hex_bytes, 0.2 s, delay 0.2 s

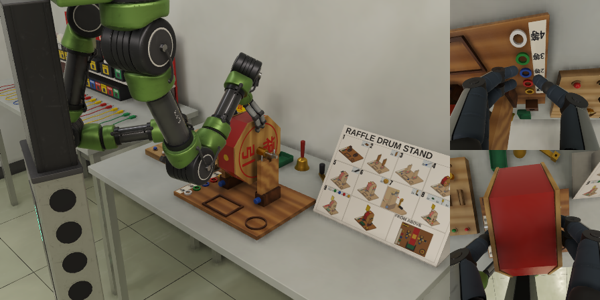R 57 626 1533, 25 94 22, 69 -1 -72, 79, tips 0 -48 145, 12 48 146, -12 48 146. L -138 822 1566, 30 94 16, -50 1 86, 23, tips 0 21 145, 12 -19 146, -12 -20 146. Base. Camera 905, -1 43 90, 100 3 0

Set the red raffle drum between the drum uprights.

7FC80480C8008008007E0800800800800800800800800800800800800800800800D1B800800800800800800800800800800800800
